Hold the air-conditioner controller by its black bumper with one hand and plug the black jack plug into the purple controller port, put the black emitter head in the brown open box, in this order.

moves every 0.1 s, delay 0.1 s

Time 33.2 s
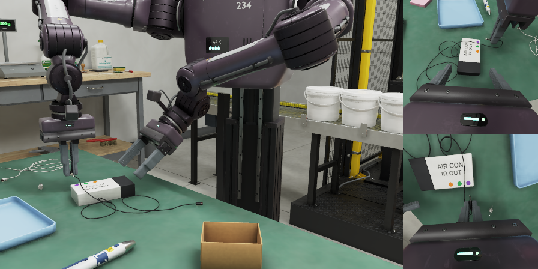C513 R430575463500600499414500448007e404474525 L463572462435565461449500586091e550500426

hold
R502506499 L497508497499500501495
R503513498501500500500 L492517493499500501490
R503514497 L491518492
R503511498 L493515493500500500489
R503507499 L495510496
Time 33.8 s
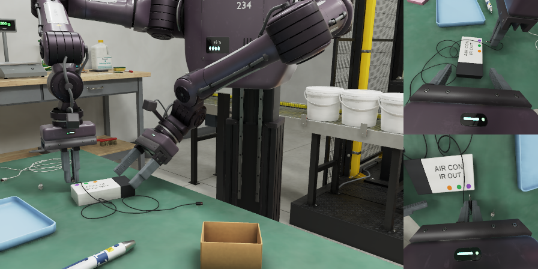C513 R430581462500600500414500448007e405476521 L459580459434564460448501586080e546497428

R502503501 L498505499
R501500501 L500502500
hold
hold
L501499501500500501460
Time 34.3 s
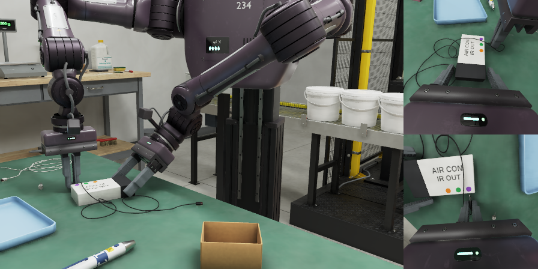C513 R431582462500600500414500448007e405476521 L458582458434564460448501586080e545497428

L502499501500500501460
L502499501500500500460
hold
L501499500500500500460
L501499500500500500490
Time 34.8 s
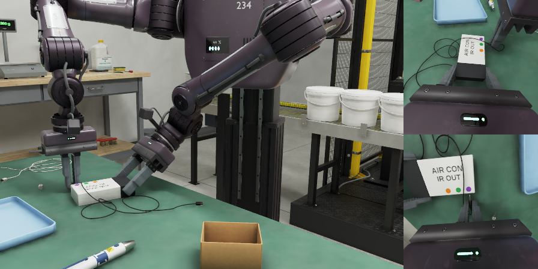C513 R431582462500600500414500448007e405476521 L458582458434564460449500586064e545496428

L501499501500500500490
L501499501500500500490
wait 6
L502499500
hold
hold
hold
R502500499
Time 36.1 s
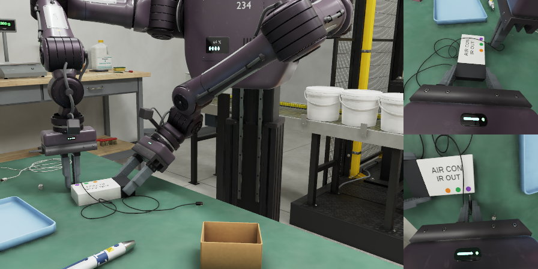C513 R431582462500600500414500448007e405476521 L458582458434564460449500586064e545496428

R503500498500501500500
R503499497
R503499498
R503499498
hold
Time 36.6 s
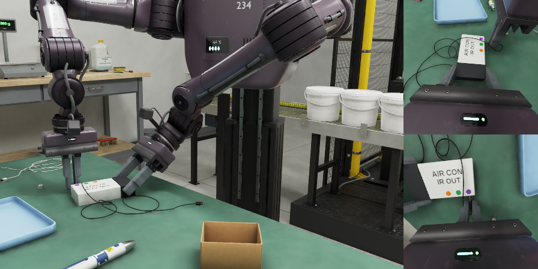C513 R431582460500600500414500449007e405476519 L458582458434564460449500586064e545496428

R502499499
R502499498
R503499497 L501500502500501500500
R504499496499499500500 L501500503
R504499495 L501500504501502499500
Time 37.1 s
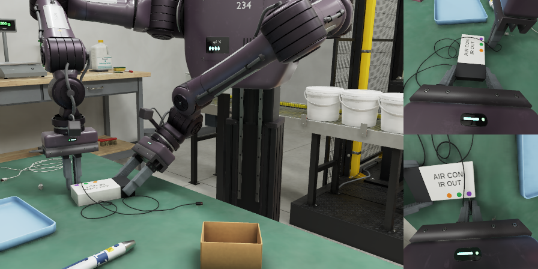C513 R432582459500600500414500449007e406476518 L458582458434564460448501585064e545497428

R504499495 Le496493500
R504499495
hold
hold
hold
R503499497498500500500 L500501506501504499500
